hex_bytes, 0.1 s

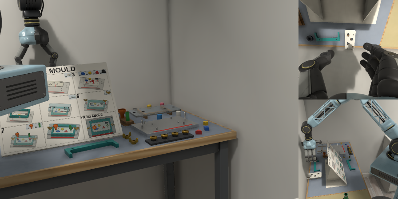R -461 156 1399, 1 100 0, -92 0 -39, 84, tips 0 -55 176, 30 52 178, 0 52 178, -30 52 178. Camera 1198, -1 21 98, 100 5 0

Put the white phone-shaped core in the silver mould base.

7F580D8C2800800800728800800800800800800800800800800800800
